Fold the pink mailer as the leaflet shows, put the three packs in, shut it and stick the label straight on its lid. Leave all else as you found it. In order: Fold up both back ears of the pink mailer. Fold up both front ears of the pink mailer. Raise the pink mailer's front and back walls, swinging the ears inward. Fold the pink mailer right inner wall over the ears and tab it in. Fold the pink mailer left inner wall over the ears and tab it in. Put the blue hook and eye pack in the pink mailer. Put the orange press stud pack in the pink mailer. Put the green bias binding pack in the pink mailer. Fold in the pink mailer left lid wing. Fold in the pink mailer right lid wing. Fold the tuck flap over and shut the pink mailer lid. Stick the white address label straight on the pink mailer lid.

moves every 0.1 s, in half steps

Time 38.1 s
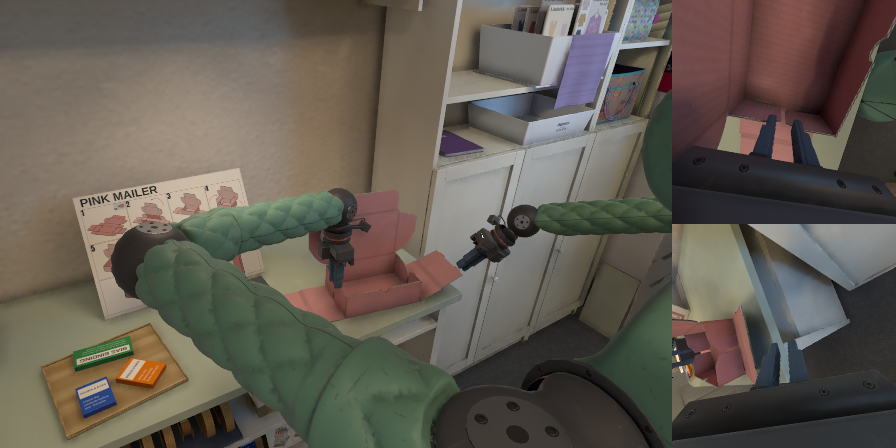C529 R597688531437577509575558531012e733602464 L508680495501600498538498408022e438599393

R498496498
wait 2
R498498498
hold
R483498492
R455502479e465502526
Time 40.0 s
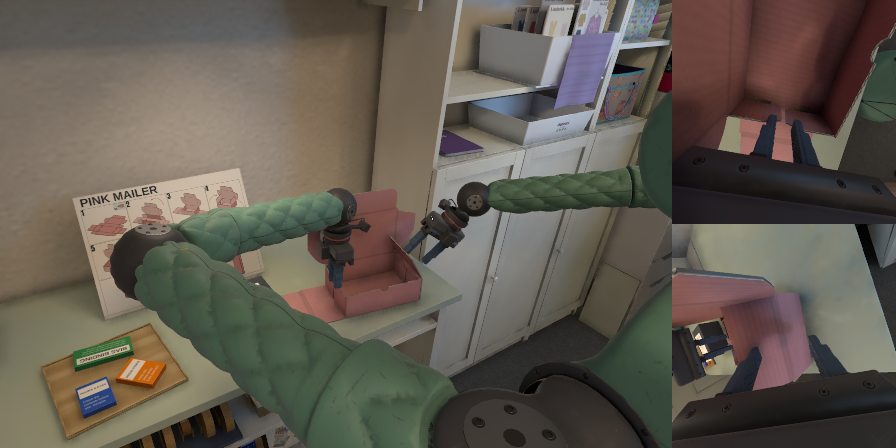C529 R558672515441580498576557531066e708595480 L507680495501600498539498408022e438600393

R461538480503500494496
R476538487505500489500
R487538491508500481493
R495536495513500470500e438480523
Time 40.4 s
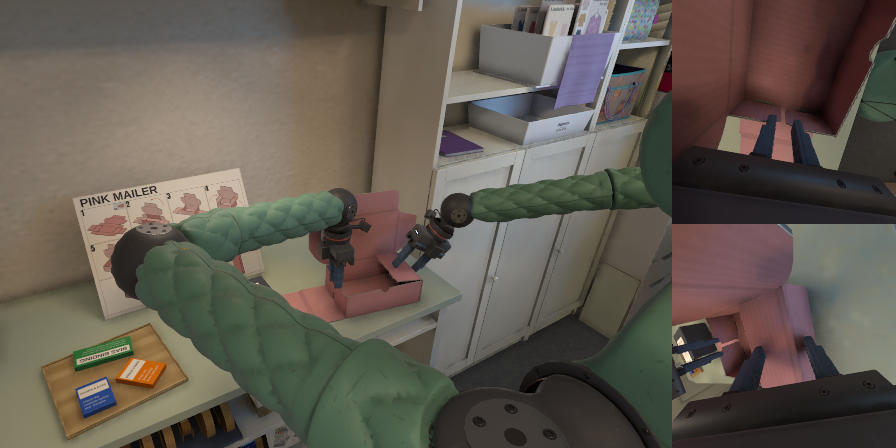C529 R552680513448585501581549533055e698595484 L508680495501600498538498408022e438600393

R500528498514500466494e434474524
R502518500514500466500e432474522
R504514500512500468490e434476518
R506508501512500468493
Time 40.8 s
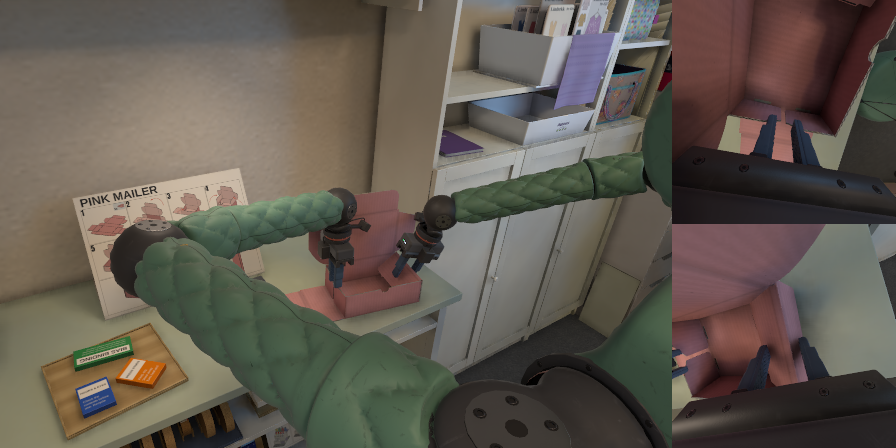C529 R553685513470595510590525537040e686588488 L507680495501600498539498408022e438599393

R504508502516500468492
R504506504521500469494
R504512504525500471495
R505514507527500473500e427482511
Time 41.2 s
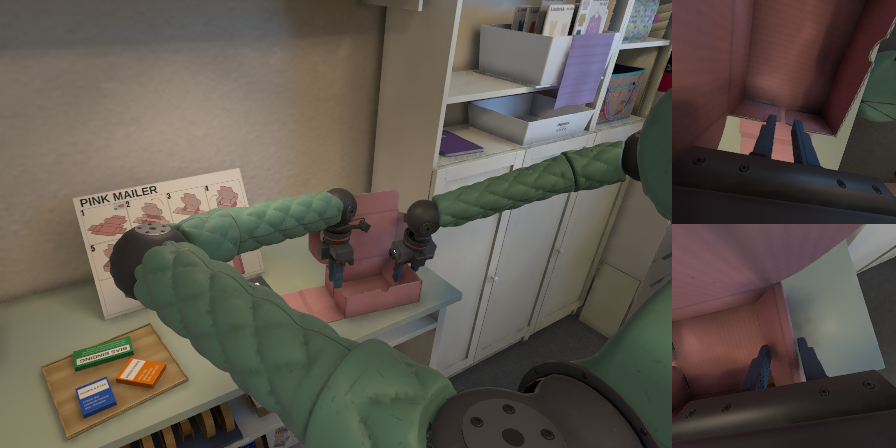C529 R554687514492597524592498539037e674583490 L507680495501600498539498408022e438600393

R505512511530500484492
R504508514532498500500
R506504515531496510484
R506504515530496517500
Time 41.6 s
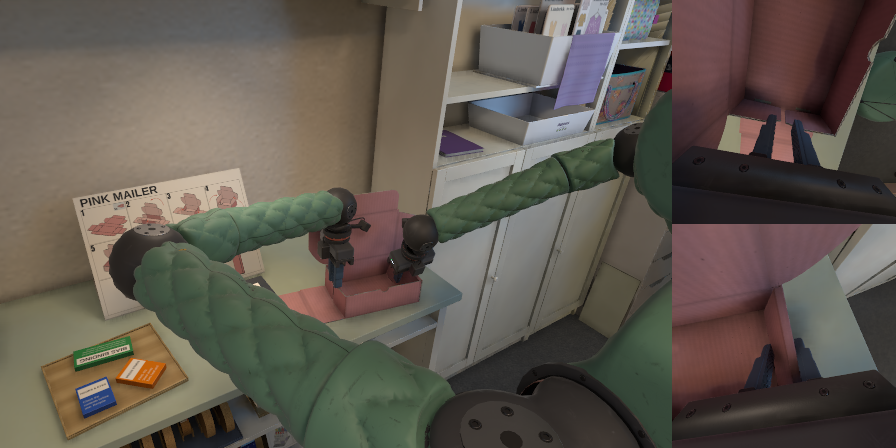C529 R554688517492589545592489538026e671581490 L507680495501600498539498408023e438600393

R504504516529498521490
R502506516521500526490e530538496
R501506512514502520493e520534498
R503506510509502507500e502520502
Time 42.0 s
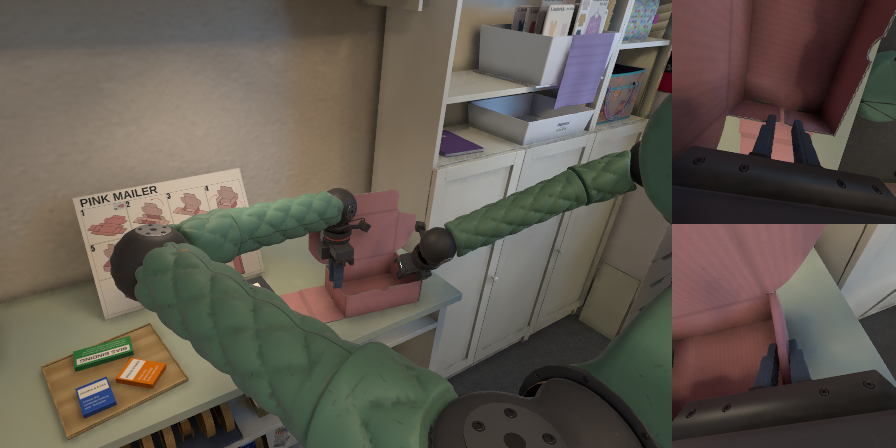C529 R554688518475579557592501539014e680587489 L507680495501600498539498408023e438600393

Re490508503 Le509512509
hold
hold
R504504502500502498496
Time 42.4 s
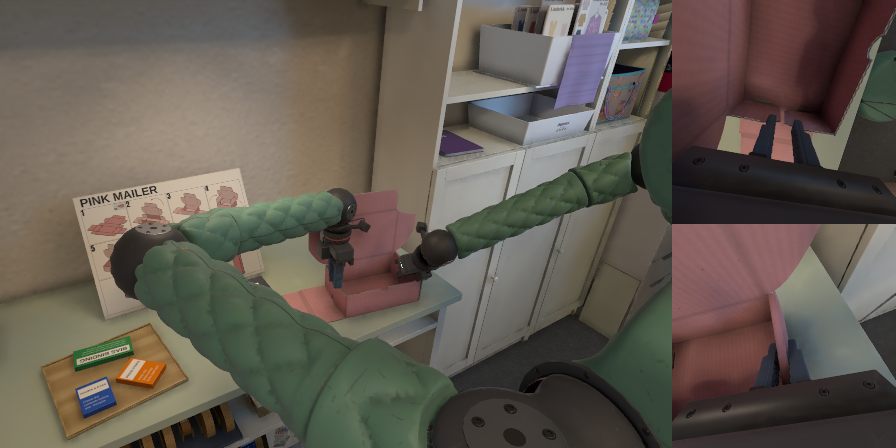C529 R554688519475577558592501539013e680587489 L507680495501600498539497408023e438599393

R502510502500502498509
R500518504
R500526504
R502526504
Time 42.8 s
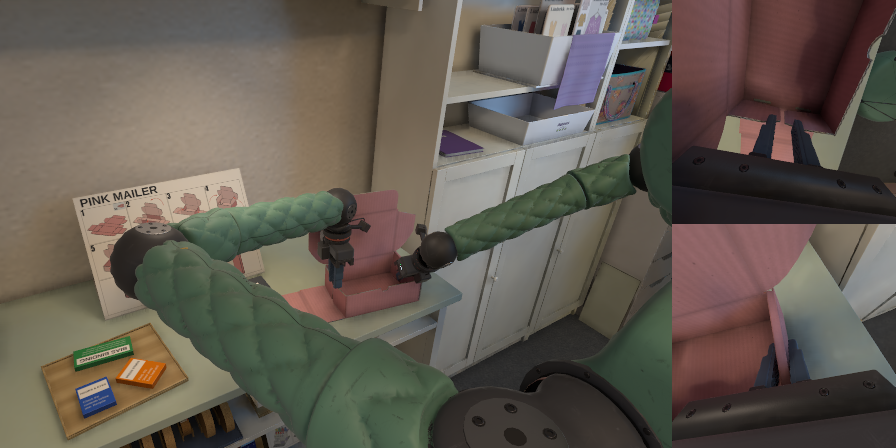C529 R554690519475578558592501539014e680589489 L507680495501600498539498408023e438599393

R502526502500500498500
R502526502
R502528504502500498493
R502530504
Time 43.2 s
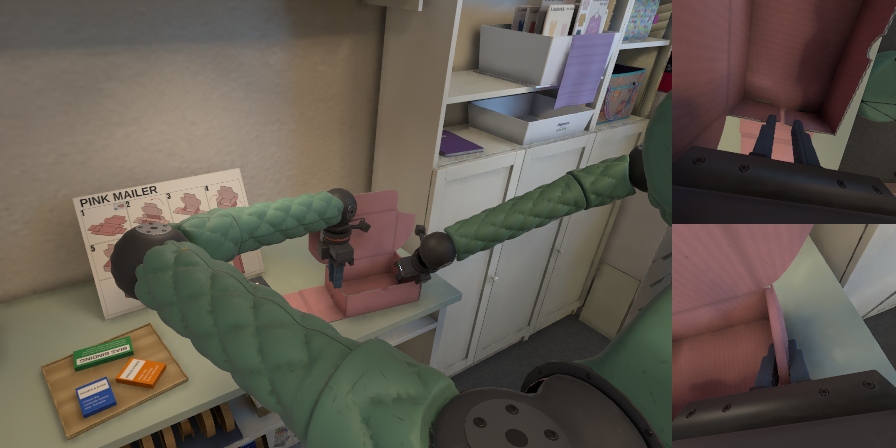C529 R554691519476579556592501539014e679589489 L507680495501600498539498408023e439600393

R502530504
R500530504
hold
hold
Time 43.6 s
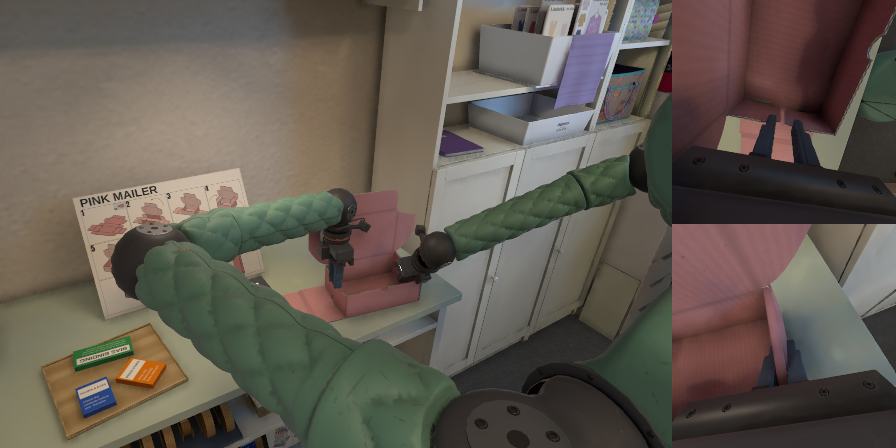C529 R554691519476579556592501538010e679589489 L507680495501600498539498408023e439600393

R498530504504500502505
Re486522504
hold
hold
